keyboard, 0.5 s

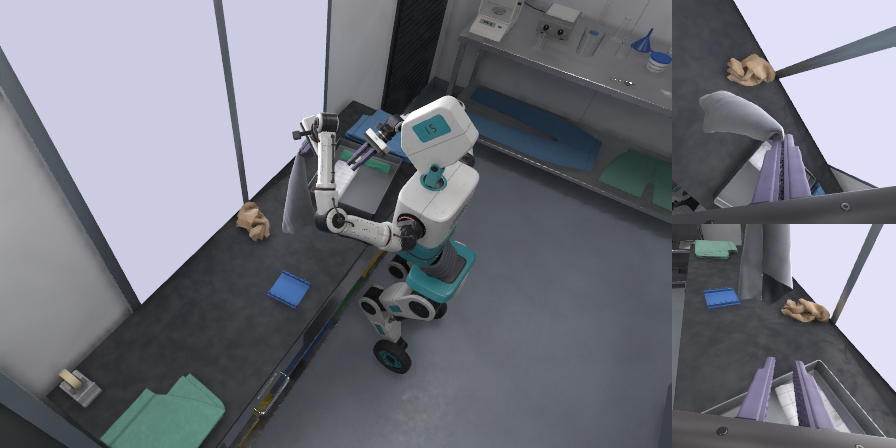R 147 1417 1461, -70 57 -43, -52 0 85, 26. L -52 1159 1261, -29 85 43, -46 -52 72, 2. Base. Camera 1639, 4 78 62, 100 -6 0

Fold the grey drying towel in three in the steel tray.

L> d14 f3 w16 i2 q5 l5
